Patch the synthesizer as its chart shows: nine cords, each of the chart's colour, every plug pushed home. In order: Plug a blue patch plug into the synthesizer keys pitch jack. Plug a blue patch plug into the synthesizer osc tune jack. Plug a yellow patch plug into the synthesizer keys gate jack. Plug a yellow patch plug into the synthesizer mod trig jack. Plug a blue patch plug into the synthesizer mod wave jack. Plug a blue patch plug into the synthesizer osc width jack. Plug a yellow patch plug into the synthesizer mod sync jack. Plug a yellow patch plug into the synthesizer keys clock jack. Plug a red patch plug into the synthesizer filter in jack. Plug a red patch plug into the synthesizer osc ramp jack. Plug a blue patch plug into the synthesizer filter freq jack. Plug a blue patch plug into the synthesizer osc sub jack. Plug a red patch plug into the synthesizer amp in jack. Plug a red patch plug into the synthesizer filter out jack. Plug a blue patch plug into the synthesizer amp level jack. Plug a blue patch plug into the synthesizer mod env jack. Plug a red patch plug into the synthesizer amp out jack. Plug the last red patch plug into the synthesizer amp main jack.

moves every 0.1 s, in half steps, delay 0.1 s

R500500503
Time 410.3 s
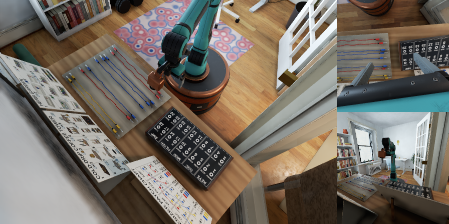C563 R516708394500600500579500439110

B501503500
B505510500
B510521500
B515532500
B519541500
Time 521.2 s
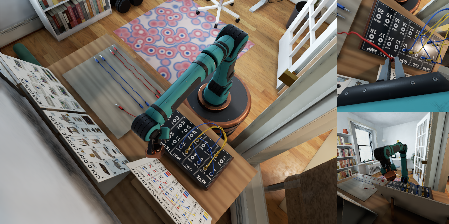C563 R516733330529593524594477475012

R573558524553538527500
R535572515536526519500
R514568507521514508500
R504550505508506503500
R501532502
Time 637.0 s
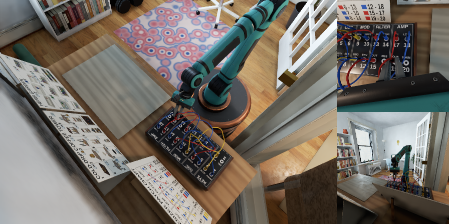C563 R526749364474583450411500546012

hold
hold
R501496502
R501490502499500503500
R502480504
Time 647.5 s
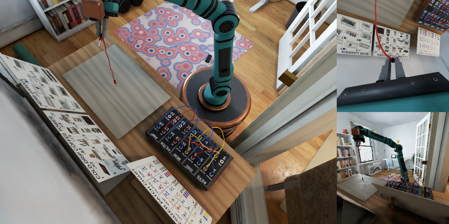C563 R443658410486579440597500477012

hold
R506510499503498503500
R512526497508496506500
R521552495512490509500
R527574492520486514500
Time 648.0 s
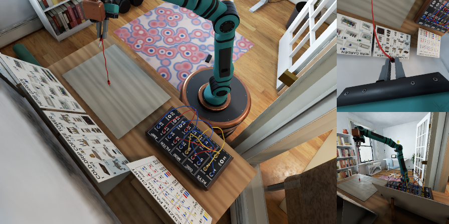C563 R443661409485580442598503479012

R534590489524480517500
R538596485528476521500
R550594483530470524500
R560588476533464527500
R571582469535458531500
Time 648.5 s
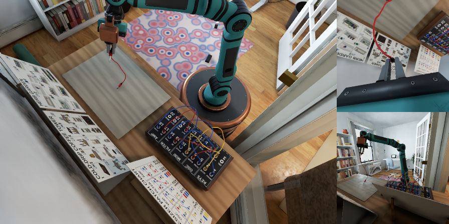C563 R451682406482588455598520499012

R577576464535454533500
R585570459536448536500
R591564456537444536500
R595558453538440537500
R598556450537438539500
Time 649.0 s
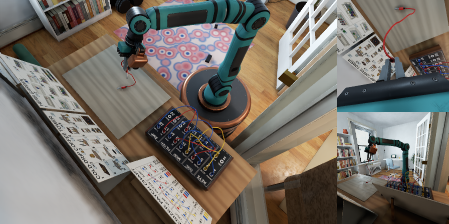C563 R469699397471592472581539544012

R597554450535434538500
R599552450536432538500
R599548449535432536500
R600544448533432536500
R600538446530434535500
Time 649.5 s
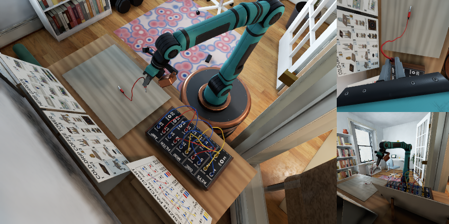C563 R488711387457588479539539583012

R600532445527434533500
R602524443524438532500
R601520444522440531500
R599524445521442527500
R591536448519446523500
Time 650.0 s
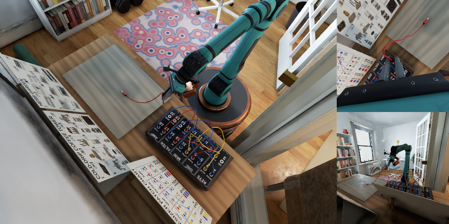C563 R511718374446580474485522596012

R568560460519456515500
R545582476519470507500
R522596490518482499500
R510598498518490495500
R502588501512494495500
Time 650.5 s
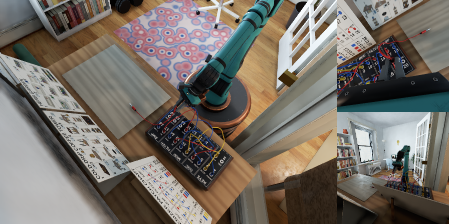C563 R525735366447579469453503588012

R501572503
R501548503503498499500
R501530503
hold
R501504503
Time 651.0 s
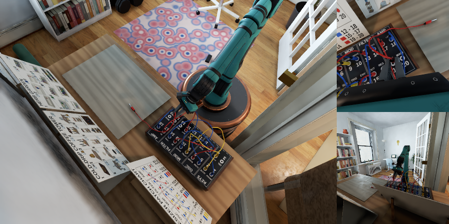C563 R525748366449581472451500587012

hold
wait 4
R499498502
hold
hold
hold
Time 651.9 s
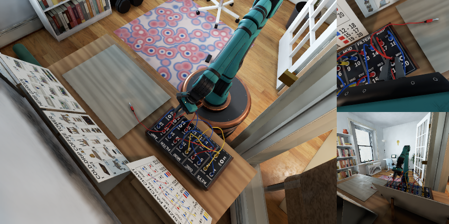C563 R524749366449581472451500587012

R502504501
R502510501
R505510498
R510506494
R513502493
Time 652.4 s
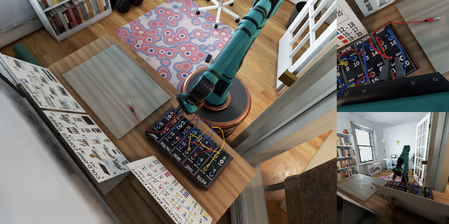C563 R525750366449581472451500587012

R512500495
R508504498
R504508500
R502512501
R500512500
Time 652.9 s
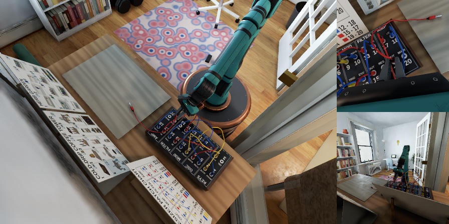C563 R527752365449581472451500587012

R502508501
hold
hold
hold
hold
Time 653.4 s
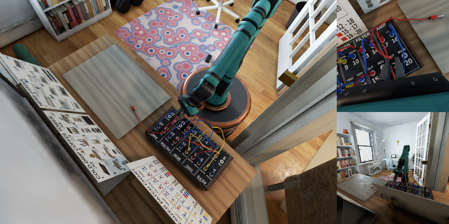C563 R527754365449581472451500587012

hold
R501508503
R502518501
R502526501
R502530501500500500500
R500532500
R501534503
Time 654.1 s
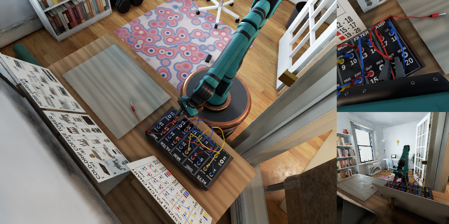C563 R527757365448580471451500587012

R501530503
hold
hold
R501512503
R501504503
R501498503
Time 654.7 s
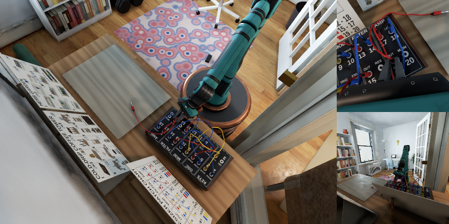C563 R527759365448580471451500587012

R501496503
hold
hold
R501496503500502500510
R501496503500502500506
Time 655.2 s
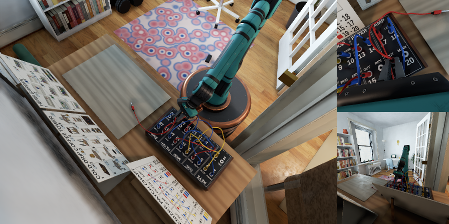C563 R526759365449581471451500587022

R502494501
R507488504
R514478508
R525452513497502501500
R532426517493506501503
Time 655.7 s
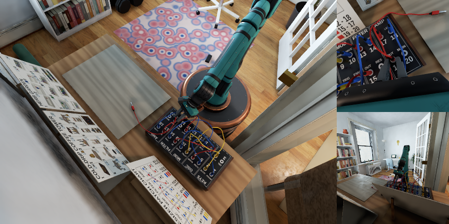C563 R528755366449581472452500588018

R528388515479518500500
R518362509466532500503
R504346504455546496500
R494350504449558491500
R480378508448570484500
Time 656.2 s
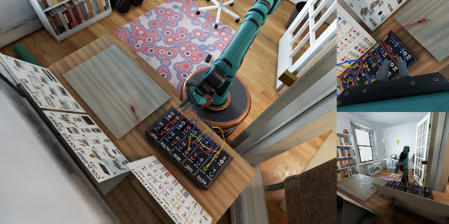C563 R532726368442574466477525594024

R467414510448580477500
R456448511451586474500
R450470511453590473500
R448486514455592476500
R444494517455594478500
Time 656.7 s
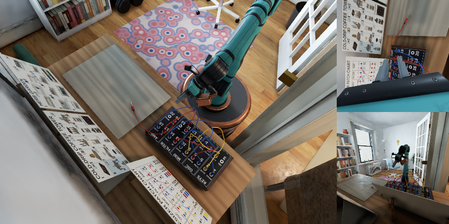C563 R522714370438575479543556571024

R442500517458596481500
R443504517458596484500
R443508518459596488500
R443508520459598493500
R442510520462598498500
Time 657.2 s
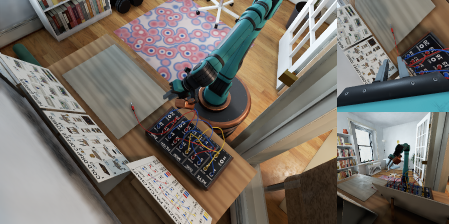C563 R510715373439579498579561509024

R444510519462598501500
R445512521464598505500
R444512520465600510500
R445512521466600514500
R446512521467600518500
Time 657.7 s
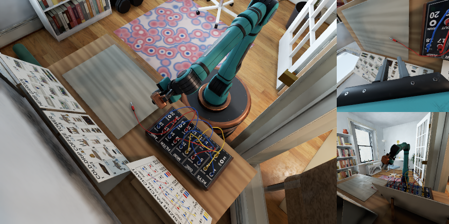C563 R496718378446581523549553431024

R448514522469598522500
R448514522472598527500
R447516522476598531500
R448520520477598534500
R450526521480596538500
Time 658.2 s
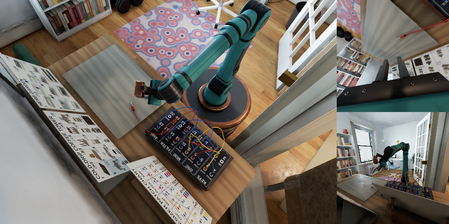C563 R484722383455578544475536410024

R450532522482596540500
R450544521487596544500
R449558521492594545500
R454578519501582541500
R461590518506568535500
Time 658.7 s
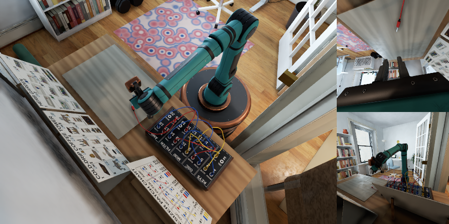C563 R472734387471570565413509451024

R471600514512552523500
R477602512514538513500
R482600509514528507500
R485592508513522506500
R490572506511518505500
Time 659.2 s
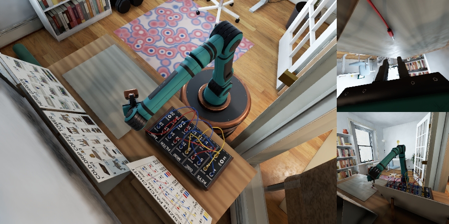C563 R466756390484560578402501480024

R495548505507512504500
R497522504
R500508502
hold
hold
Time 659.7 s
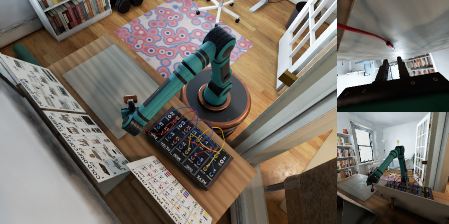C563 R465763390488558581401500485024

hold
hold
hold
R504496501
R504496499
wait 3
R502512500
R502530500498496500500
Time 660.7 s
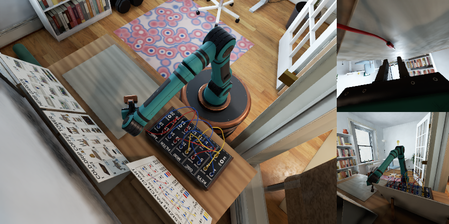C563 R465764390488558581401500485024

R500546500
R500548498498496500500
R500542498
R502528500
R502514500
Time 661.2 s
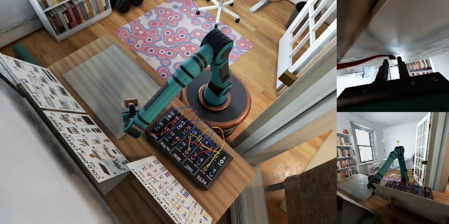C563 R465774390486558580401500483024

hold
R502500500500500500476
hold
hold
hold
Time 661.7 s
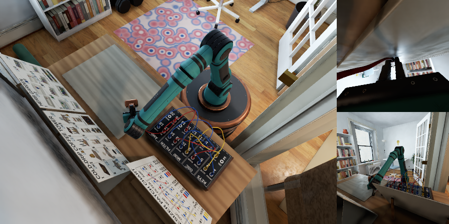C563 R465774390486558580401500483012

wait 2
R502492500
R502478500
R504448501495500503500
R508416499493500505500
R517384497486500512500
R523366494477498514500
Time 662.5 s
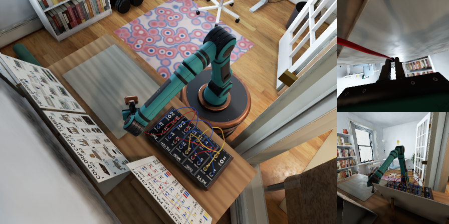C563 R466762389484561578402497483012

R538358490465498514500
R555364485454496510500
R581384476435494501500
R605406467420492490500
R626432461407492484500
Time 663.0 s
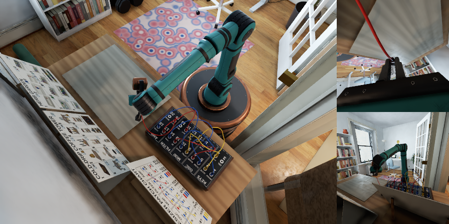C563 R480734385479586547402485484012

R637450454402492480500
R645462452398494480500
R645474451400496481500
R627504459412502480500
R599538466432508479500
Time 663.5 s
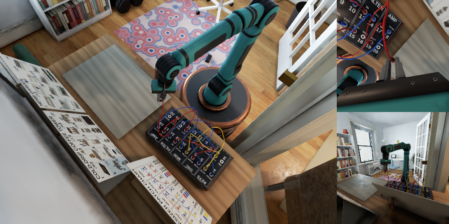C563 R511727375492597476401489490012

R558572480458508477500
R527588492480508480500
R508586501493504486500
R502572502498502492500
R502550502
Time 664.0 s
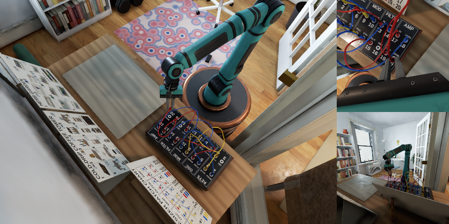C563 R518744372502591458400501495012

R502532502
R502516502
hold
hold
hold
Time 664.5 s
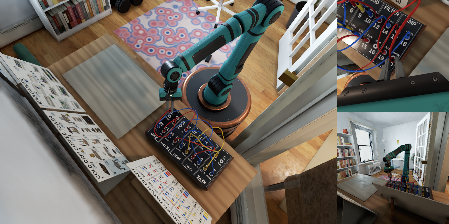C563 R518749372503591458400501496012

R502500498492500500500
R504504498482500499500
R504508496474500499500
R504510496472500501500
R504514498480500501500
R502516500
